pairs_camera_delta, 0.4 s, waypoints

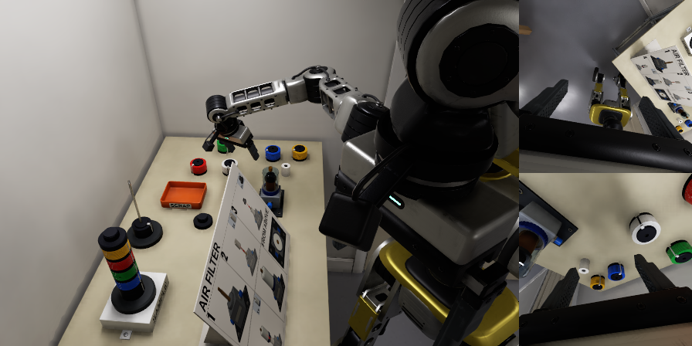R -51 -67 1247, 31 53 79, -82 -28 51, 86. L 112 92 335, 2 78 63, -51 -53 68, 110. Base. Camera 1655, -3 -78 -62

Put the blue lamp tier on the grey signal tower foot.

R: position x=+82 y=-42 z=+114 rotation rx=+15.6 ry=+15.3 rz=+2.4 | L: position x=+0 y=+0 z=+0 | base forward=+0 left=+0 turn_left=+0.0
